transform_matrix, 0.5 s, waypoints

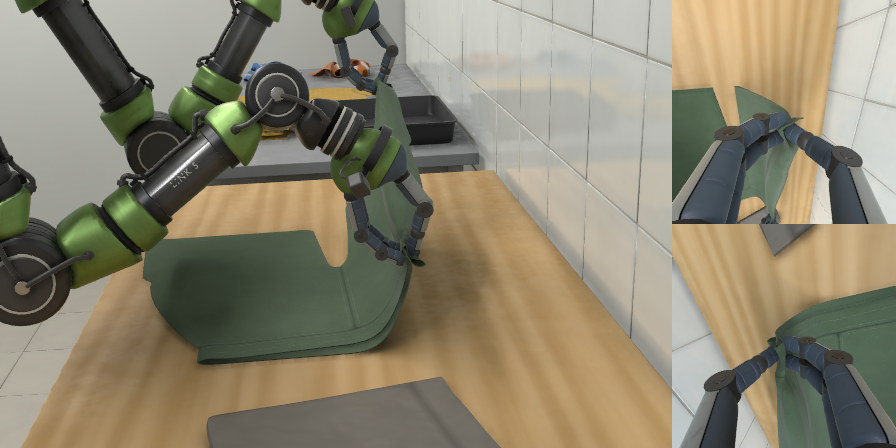R 587 -127 125, 33 1 -94, -94 14 -32, 1, tips 0 -12 145, 12 6 146, -12 5 146. L 593 306 254, 33 1 -95, 94 -9 32, 0, tips 0 8 143, 12 -5 145, -12 -6 146. Base. Camera 487 -1165 500, 2 95 -31, 100 -4 -5
right matrix: -0.126 -0.936 0.328 0.587 -0.991 0.136 0.009 -0.127 -0.053 -0.323 -0.945 0.125; gripper: 0.001; thumb: 0.000 -0.012 0.145; index: 0.012 0.006 0.146; middle: -0.012 0.005 0.146
left matrix: 0.086 0.941 0.326 0.593 0.996 -0.094 0.007 0.306 0.037 0.324 -0.945 0.254; gripper: 0.000; thumb: 0.000 0.008 0.143; index: 0.012 -0.005 0.145; middle: -0.012 -0.006 0.146
base: 0.000 0.000 0.000

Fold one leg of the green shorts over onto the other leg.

right matrix: -0.126 -0.935 0.331 0.584 -0.991 0.137 0.008 -0.127 -0.053 -0.327 -0.943 0.127; gripper: 0.000; thumb: 0.000 0.014 0.131; index: 0.012 -0.015 0.136; middle: -0.012 -0.014 0.136
left matrix: 0.086 0.940 0.330 0.590 0.996 -0.094 0.007 0.306 0.038 0.328 -0.944 0.257; thumb: 0.000 -0.012 0.132; index: 0.012 0.013 0.137; middle: -0.012 0.014 0.136
base: -0.092 -0.001 -0.002
